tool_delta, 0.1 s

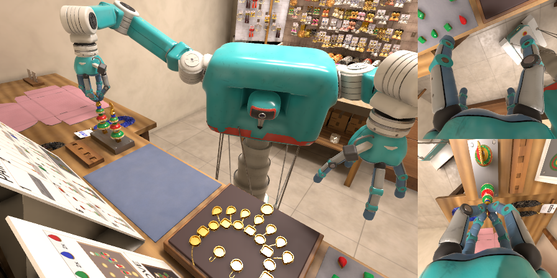R -339 286 688, 0 100 -1, -100 0 0, 6, tips 0 -9 123, 9 0 123, 0 10 123, -8 0 123. L 302 311 343, 0 100 1, -97 0 25, 126, tips 0 73 123, 73 0 123, 0 -73 123, -73 0 123. Base. Camera 431, 2 53 85, 100 -3 0

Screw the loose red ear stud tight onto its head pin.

R501500499500501552494t500514492i481500488m500481487r520500487 L500500500 B500500500
